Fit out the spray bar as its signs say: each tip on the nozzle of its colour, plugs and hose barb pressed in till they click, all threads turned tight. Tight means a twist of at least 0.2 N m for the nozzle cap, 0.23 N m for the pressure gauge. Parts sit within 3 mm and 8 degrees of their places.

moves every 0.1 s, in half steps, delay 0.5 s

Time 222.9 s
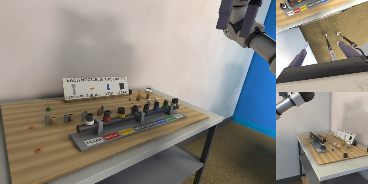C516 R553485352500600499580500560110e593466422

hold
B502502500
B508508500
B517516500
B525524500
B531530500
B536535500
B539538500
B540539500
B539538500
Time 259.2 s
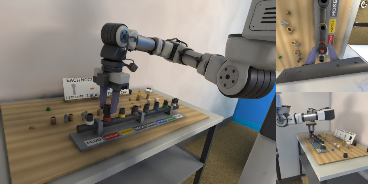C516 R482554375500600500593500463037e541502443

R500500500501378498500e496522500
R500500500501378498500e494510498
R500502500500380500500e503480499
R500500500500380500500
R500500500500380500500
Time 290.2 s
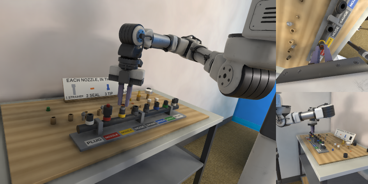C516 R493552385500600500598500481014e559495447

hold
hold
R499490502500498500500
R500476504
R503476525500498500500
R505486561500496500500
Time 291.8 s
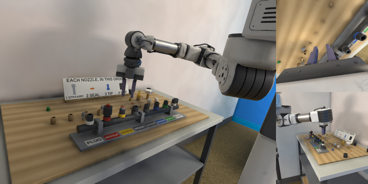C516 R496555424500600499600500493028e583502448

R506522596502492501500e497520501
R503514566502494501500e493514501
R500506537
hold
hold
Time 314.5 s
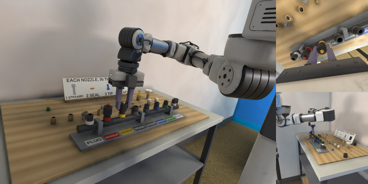C516 R493554385500600500596500527028e558500448

R500500500500622500500
R500500500500622500500e504474495
R500500500500622500500
R500500500500620500500
R500500500500620500500
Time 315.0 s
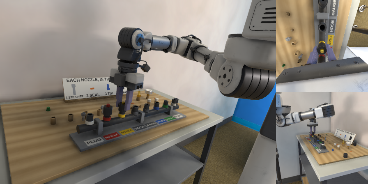C516 R493554385500600500567500425028e559492446

R500500500502620501500
R500500500502620501500e500498500
R500500500502620501500e497506501
R500500500502620501500e500498500
R500500500502622501500e499504502
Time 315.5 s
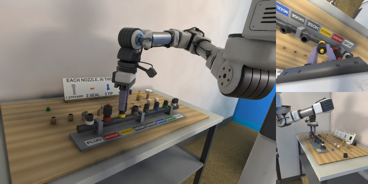C516 R493554385500600500461500408028e560483444

R500500500502622501500
R500500500502612501510
R500500500502570501509
R500500500500526500500
hold
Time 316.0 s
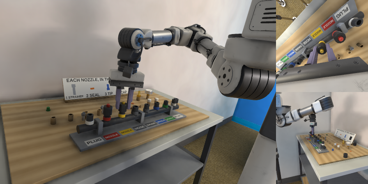C516 R493554385500600499400500495028e561482444

hold
hold
hold
hold
R500500500502450501500e497522507
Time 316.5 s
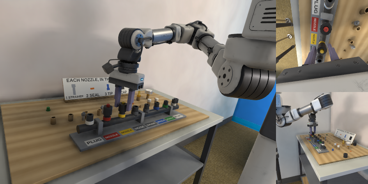C516 R493554385500600499412500547037e561478443

R500500500502400501500
R500502500500382500500
R500500500500380500500
R500500500501380498500
R500500500501380498500e491536507
R498500499500380500500
R500500500500380500500
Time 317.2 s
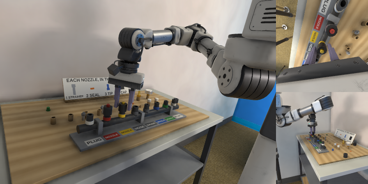C516 R493554385500600500400500502037e561484444

R502500501500380500500
R500500500500380500500
R499500502500380500500
R500500500500380500500e493532501
R500500500500380500500
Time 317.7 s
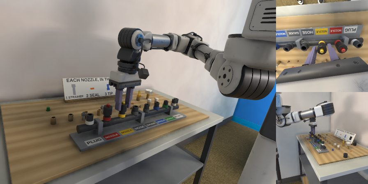C516 R493554385500600500454500411037e559493446

R500500500500378500500
R500500500500378500500
R500500500501380498500
R500500500501380498500
R500500500500380500500
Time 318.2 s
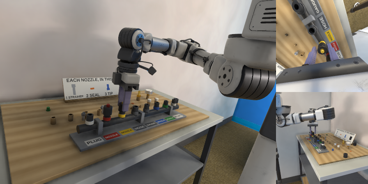C516 R493554385500600500560500420037e559501448

R500500500500380500500
R500500500500380500500e500502500
R500500500500380500500e501486498
R500500500500380500500
R500502500500380500500
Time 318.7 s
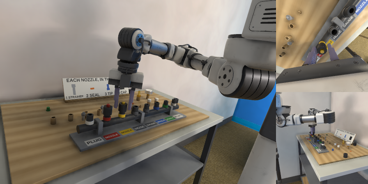C516 R493554385500600500598500520037e557506448

R500502500500388500484
R500500500500428500500
hold
R500500500500496500500
hold
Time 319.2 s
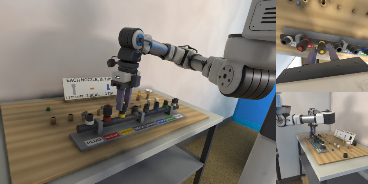C516 R493554385500600500525500597037e557507448

hold
hold
R499500502502500501492
hold
hold
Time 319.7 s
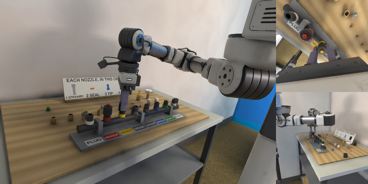C516 R493554385500600499482501598028e557509448

R499500502502550501500
R499500502500600500500
R499500502500620500500
R499500502500622500500
R499500502500622500500
R499500502500622500500e503482499
R499500502500622500500
R500500500500622500500
R500500500500622500500
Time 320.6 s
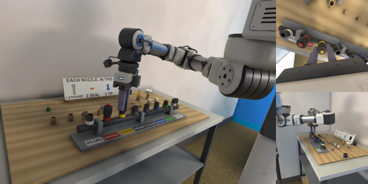C516 R493554385500600500549501587028e558504448

R500500500500622500500
R499500502500622500500
R500500500500620500500
R500500500500620500500
R500500500500620500500e502474494
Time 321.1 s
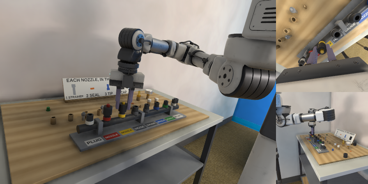C516 R493554385500600500600500494028e559498447

R500500500500620500500
R500500500500620500500
R500500500500622500500
R500500500500622500500e504468491
R500500500502620501500e503474493
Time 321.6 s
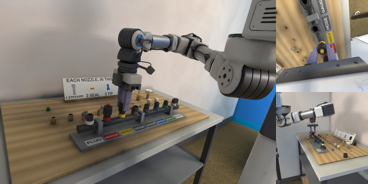C516 R493555385500600500548500412028e559491446

R500500500502620501500e499504502
R500500500502620501500
R500500500502620501500e498486495
R500500500502620501500e499504502
R500500500502612501510
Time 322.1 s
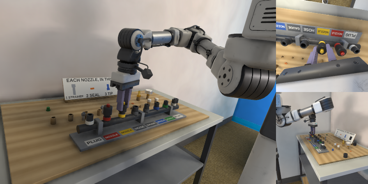C516 R493555385500600500433500426028e561481444

R500500500502572501509
hold
hold
hold
R500500500500500500500
